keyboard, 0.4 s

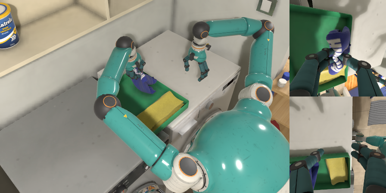R 228 865 982, 0 100 0, 68 0 -74, 70, tips 0 -44 146, 12 43 147, -12 43 147. L -39 865 982, 20 93 32, 68 -36 63, 0, tips 0 8 142, 12 -10 145, -12 -7 144. Base. Camera 1003, -1 72 69, 100 1 0

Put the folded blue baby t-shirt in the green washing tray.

L> a8 f6 s7 l1
